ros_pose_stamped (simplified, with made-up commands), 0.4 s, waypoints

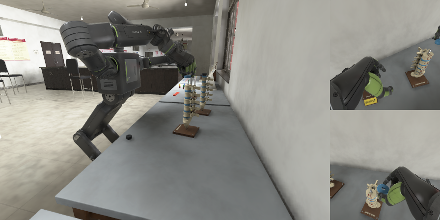R 482 -183 319, 10 47 -88, 98 -20 0, 16, tips 15 24 124, 15 67 125, 7 44 66, -10 42 59, -22 41 53. L 456 73 291, -3 -41 -91, -100 8 0, 32, tips 15 -14 124, 15 -79 125, 7 -44 74, -10 -40 66, -22 -40 59. Base. Camera 565 -941 391, -24 92 -31, 97 25 -1
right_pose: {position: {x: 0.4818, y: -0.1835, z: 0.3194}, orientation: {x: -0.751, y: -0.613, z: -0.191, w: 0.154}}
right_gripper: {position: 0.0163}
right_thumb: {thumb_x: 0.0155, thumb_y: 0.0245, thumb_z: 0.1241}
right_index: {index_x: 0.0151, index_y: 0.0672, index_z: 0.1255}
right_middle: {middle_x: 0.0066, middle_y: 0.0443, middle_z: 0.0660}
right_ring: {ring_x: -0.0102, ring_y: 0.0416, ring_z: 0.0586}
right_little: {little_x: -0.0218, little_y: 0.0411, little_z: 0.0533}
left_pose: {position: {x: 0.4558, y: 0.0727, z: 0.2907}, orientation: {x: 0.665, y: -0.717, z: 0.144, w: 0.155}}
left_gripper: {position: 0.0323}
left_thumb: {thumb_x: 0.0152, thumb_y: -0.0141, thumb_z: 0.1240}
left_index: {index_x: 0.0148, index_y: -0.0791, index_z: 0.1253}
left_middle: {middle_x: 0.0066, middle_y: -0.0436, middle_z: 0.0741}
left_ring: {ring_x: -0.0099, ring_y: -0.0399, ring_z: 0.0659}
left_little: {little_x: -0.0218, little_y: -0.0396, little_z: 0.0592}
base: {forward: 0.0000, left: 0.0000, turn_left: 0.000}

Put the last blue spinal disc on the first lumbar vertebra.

right_pose: {position: {x: 0.4800, y: -0.1556, z: 0.3136}, orientation: {x: -0.751, y: -0.613, z: -0.191, w: 0.155}}
right_gripper: {position: 0.0011}
right_thumb: {thumb_x: 0.0151, thumb_y: 0.0298, thumb_z: 0.1231}
right_index: {index_x: 0.0157, index_y: 0.0616, index_z: 0.1243}
right_middle: {middle_x: 0.0065, middle_y: 0.0444, middle_z: 0.0655}
right_ring: {ring_x: -0.0107, ring_y: 0.0422, ring_z: 0.0577}
right_little: {little_x: -0.0214, little_y: 0.0411, little_z: 0.0534}
left_pose: {position: {x: 0.4556, y: 0.0720, z: 0.2908}, orientation: {x: 0.665, y: -0.717, z: 0.143, w: 0.155}}
left_gripper: {position: 0.0326}
left_thumb: {thumb_x: 0.0152, thumb_y: -0.0138, thumb_z: 0.1246}
left_index: {index_x: 0.0148, index_y: -0.0792, index_z: 0.1253}
left_middle: {middle_x: 0.0067, middle_y: -0.0436, middle_z: 0.0743}
left_ring: {ring_x: -0.0099, ring_y: -0.0403, ring_z: 0.0656}
left_little: {little_x: -0.0217, little_y: -0.0396, little_z: 0.0592}
base: {forward: 0.0000, left: -0.0001, turn_left: 0.000}
